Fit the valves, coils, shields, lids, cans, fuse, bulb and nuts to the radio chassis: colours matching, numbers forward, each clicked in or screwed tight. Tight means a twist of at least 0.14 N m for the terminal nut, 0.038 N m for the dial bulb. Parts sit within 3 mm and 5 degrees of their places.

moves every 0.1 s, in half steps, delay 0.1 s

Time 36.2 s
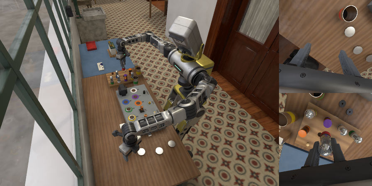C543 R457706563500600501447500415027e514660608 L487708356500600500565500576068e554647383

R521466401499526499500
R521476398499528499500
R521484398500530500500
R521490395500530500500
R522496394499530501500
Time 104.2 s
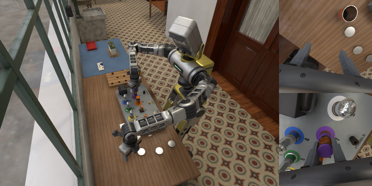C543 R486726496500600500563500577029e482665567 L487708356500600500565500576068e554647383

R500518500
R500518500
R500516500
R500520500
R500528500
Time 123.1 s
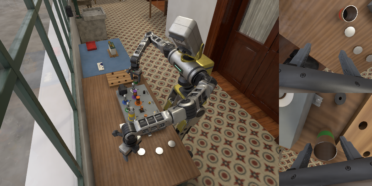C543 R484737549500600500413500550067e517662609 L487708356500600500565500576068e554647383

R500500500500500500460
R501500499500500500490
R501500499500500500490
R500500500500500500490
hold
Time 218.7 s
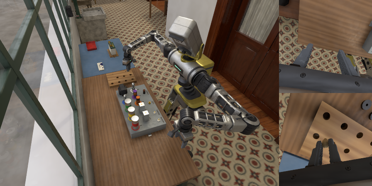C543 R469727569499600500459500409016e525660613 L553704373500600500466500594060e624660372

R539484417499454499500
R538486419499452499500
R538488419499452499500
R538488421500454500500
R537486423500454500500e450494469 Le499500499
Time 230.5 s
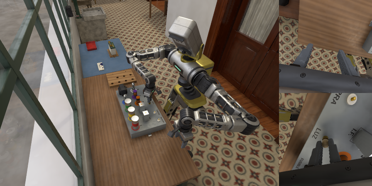C543 R514731477500600500446500416016e479672540 L553704373500600500466500594060e624660372

R499500499500616500500
R499500499500616500500e503512503
R499500499500616500500
R499500499499616501500
R499500499499614501500
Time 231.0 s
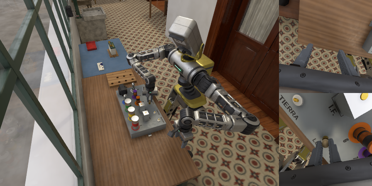C543 R514731477500600500401500510016e480676540 L553704373500600500466500594060e624660372

R499500499500614500500
R499500499500616500500 L500500500
R499500499500616500500
R499500499500616500500e504516501
R499500499500616500500
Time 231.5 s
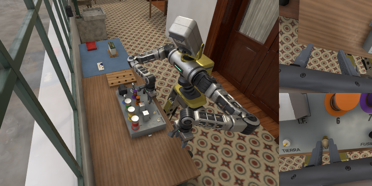C543 R515731477500600500464500593016e482682541 L553704373500600500466500594060e624660372

R499500499500588500500
R499500499501542501500
hold
hold
R499500499499498501510
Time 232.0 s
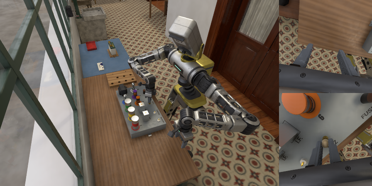C543 R515731477500600501526499596016e483685541 L553704373500600500466500594060e624660372

hold
hold
hold
R501500501500492500500
R501500501500450500500
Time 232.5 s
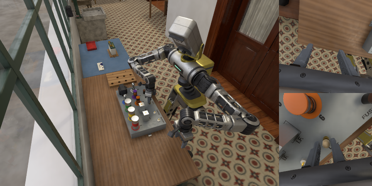C543 R514731477499600500526500597026e483685541 L553704373500600500466500594060e624660372

R500500500501406499500
R500500500501388499500
R500500500500386500500
R500500500499386499500
R500500500499386499500
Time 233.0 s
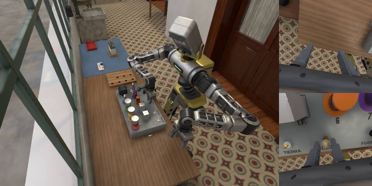C543 R514731477500600500439500579026e481680541 L553704373500600500466500594060e624660372

R500500500500384500500
R500500500500384500500
R500498500500386500500
R499500501500386500500
R500500500499384499500e496476499
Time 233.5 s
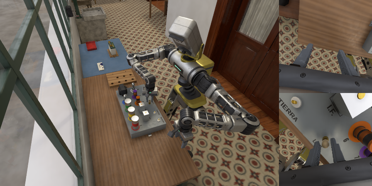C543 R514731477500600500400500493026e480676540 L553704373500600500466500594060e624660372

R500500500500384500500
R500498500500384500500
R500498500500386500500
R500500500499386499500
R500500500500384500500
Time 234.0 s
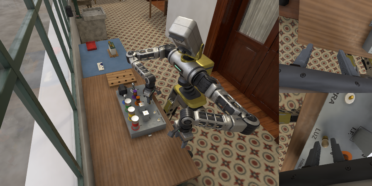C543 R514731477500600500461500408026e479670539 L553704373500600500466500594060e624660372

R500500500500384500500
R501500499500384500500
R500500500500386500500
R500500500500386500500
R500500500500384500500
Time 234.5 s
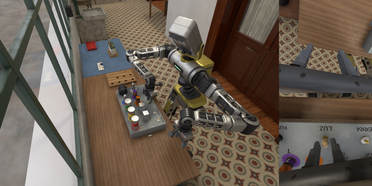C543 R514731477500600500565500424026e479667539 L553704373500600500466500594060e624660372

R500500500500392500497
R500500500500434500500
R500500500500478500497
R500500500500496500497
R500500500500500500497
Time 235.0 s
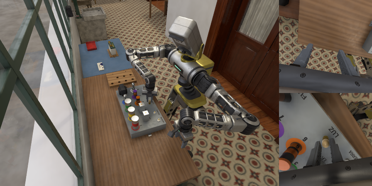C543 R514731477500600500599500488020e479665539 L553704373500600500466500594060e624660372

R500500500500502500497
R500500500500502500497
R500500500500500500497
hold
R500500500500500500497
R500500500500500500497
R500500500500500500497
hold
R500500500500500500497
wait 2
R500500500500550500500e500500500
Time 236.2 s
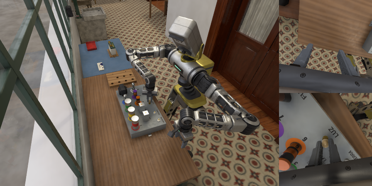C543 R514731477500600500599500487016e479665539 L553704373500600500466500594060e624660372

R500500500500598500500
R500500500500612500500
R500500500500614500500
R500500500500616500500
R500500500500616500500
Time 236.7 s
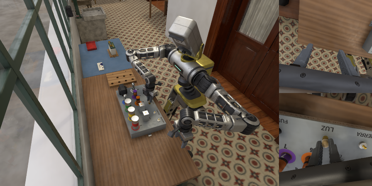C543 R514731477500600500551500414016e479668539 L553704373500600500466500594060e624660372

R500500500500616500500e500508503
R500500500500616500500
R500500500500616500500
R500500500500614500500
R500500500500614500500
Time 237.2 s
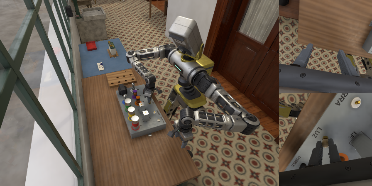C543 R514731477500600500455500411016e479671539 L553704373500600500466500594060e624660372

R499500499500616500500
R499500499500616500500
R499500499500616500500
R499500499500614500500
R499500499499614501500e502512504
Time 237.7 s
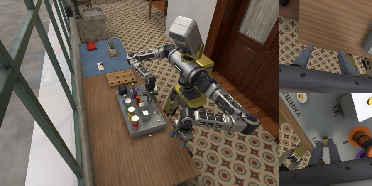C543 R514731477500600500401500510016e481677540 L553704373500600500466500594060e624660372

R499500499499616501500
R499500499500616500500
R499500499500616500500
R499500499500616500500
R499500499500614500500
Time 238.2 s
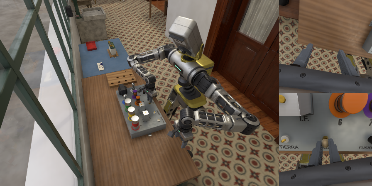C543 R515732477500600500454500589016e482681541 L553704373500600500466500594060e624660372

R499500499500606500500
R499498499501566501500
R497498500501524501500
hold
hold
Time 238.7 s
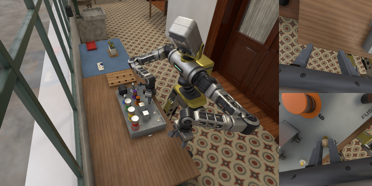C543 R515732477500600500526500597016e483686541 L553704373500600500466500594060e624660372

R497498500499498501511
hold
hold
hold
R503502500500492500500
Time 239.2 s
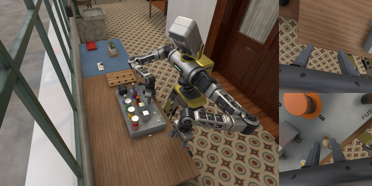C543 R514731477500600500526500597027e483685541 L553704373500600500466500594060e624660372

R503502500500452500500
R500500500500406500500
R500500500500388500500
R500500500500386500500
R500500500500384500500e493472496
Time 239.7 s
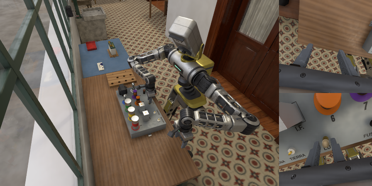C543 R514732477500600500468500595027e482682541 L553704373500600500466500594060e624660372

R500500500500384500500
R500498500500386500500
R500500500500386500500
R500500500500384500500
R500500500500384500500
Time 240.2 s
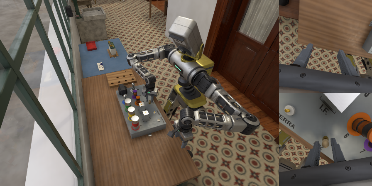C543 R514732477500600500400500503027e480675540 L553704373500600500466500594060e624660372

R500500500500386500500
R500500500500386500500
R500500500500384500500
R500500500500384500500
R500500500500386500500
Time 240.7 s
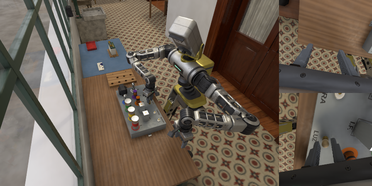C543 R514731477499600500452500412027e479671539 L553704373500600500466500594060e624660372

R500500500501386499500
R500498500500384500500
R500500500500384500500
R500500500500384500500e498480496
R500500500500386500500
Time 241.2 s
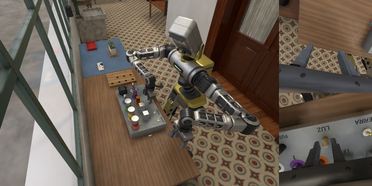C543 R514731477500600500556500417027e479666539 L553704373500600500466500594060e624660372

R500500500500386500500
R500500500500392500497
R500500500500434500500
R500500500500478500500
R500500500500496500497
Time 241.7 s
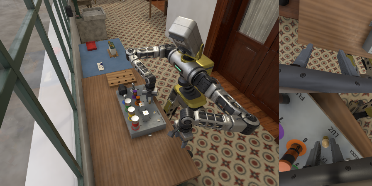C543 R514731477500600500599500486024e479664538 L553704373500600500466500594060e624660372

hold
R500500500500500500497
hold
R500500500500502500497
hold
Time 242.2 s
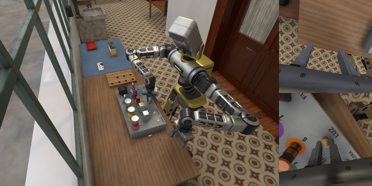C543 R514731477500600500599500488018e479664538 L553704373500600500466500594060e624660372

R500500500500500500497
hold
R500500500500500500497
R500500500500500500497
R500500500500500500497
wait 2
R500500500500548500500
R500500500500598500500
R500500500500614500500
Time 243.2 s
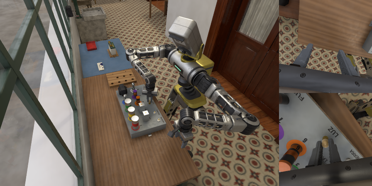C543 R514731477500600500596500473016e479665538 L553704373500600500466500594060e624660372

R500500500500614500500
R500500500500614500500e500508503
R500500500500616500500
R500500500500616500500
R500500500499616499500
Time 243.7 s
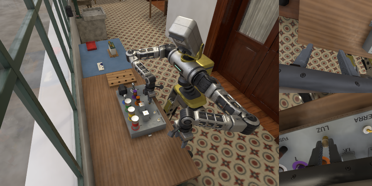C543 R514732477499600500509500400016e479669539 L553704373500600500466500594060e624660372

R500500500500616500500
R500500500500614500500
R500500500500614500500
R499500499500616500500e501512501
R499500499500616500500
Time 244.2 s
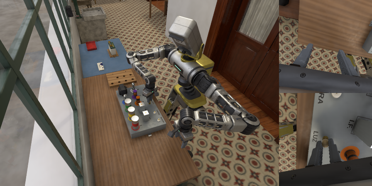C543 R514732477500600500422500438016e480673540 L553704373500600500466500594060e624660372

R499500499500616500500
R499500499500616500500
R499500499500614500500
R499500499499614501500
R499500499499616501500
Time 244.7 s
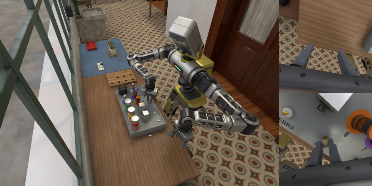C543 R515732477500600500414500551016e481679541 L553704373500600500466500594060e624660372

R499500499500616500500
R499500499500616500500
R499500499500616500500e506514500
R499500499500606500500
R500500500500566500500
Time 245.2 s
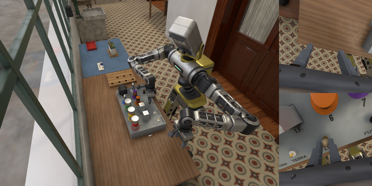C543 R514732477500600500506500600016e483684541 L553704373500600500466500594060e624660372

R501500499500524500500
hold
hold
R501500499500500500520
hold
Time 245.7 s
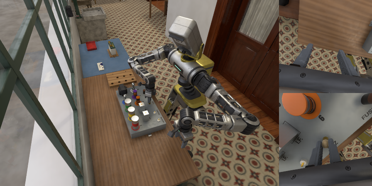C543 R514732477500600500526500597016e483685541 L553704373500600500466500594060e624660372

hold
hold
R500496500
R501476501500498500500
R497454506500492500500
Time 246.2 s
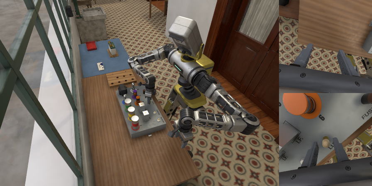C543 R514729477500600500525500597036e482684541 L553704373500600500466500594060e624660372

R486440528500470500500e485448526
R475436552500448500500e483430558
R464446570500434500500e495444581
R456462579501428499510e507466600
R454476579501424499500
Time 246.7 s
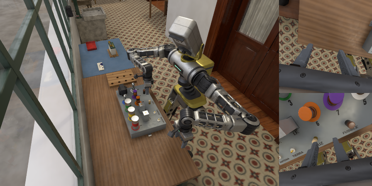C543 R507715491500600500477500597038e481670558 L553704373500600500466500594060e624660372

R453484573500422500500
R453488568500424500500
R451490567500424500500
R450492562501422501500
R447496560501422501500
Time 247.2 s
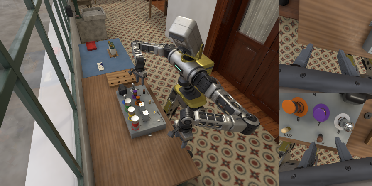C543 R493711511500600500418500557046e489667582 L553704373500600500466500594060e624660372

R447500557500424500500
R445504556500424500500
R442508553500422500500
R439514553500422500500
R439526550501422501500
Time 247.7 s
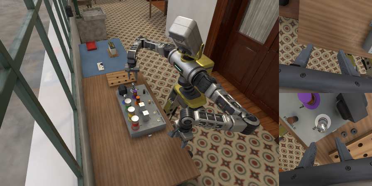C543 R479712524501600500400501495046e497666593 L553704373500600500466500594060e624660372

R440538546500422503500
R444556541500422500500
R450570535500426500500e506506505
R465578525500434500500
R478576513500444503500
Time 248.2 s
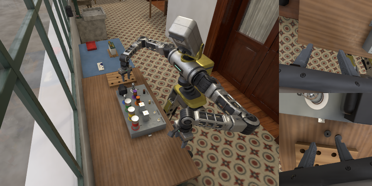C543 R464727536501600500428500431046e501667597 L553704373500600500466500594060e624660372

R489566506500458503500
R496550502500474500500
R500536500500488500500
R500524500
R500512500
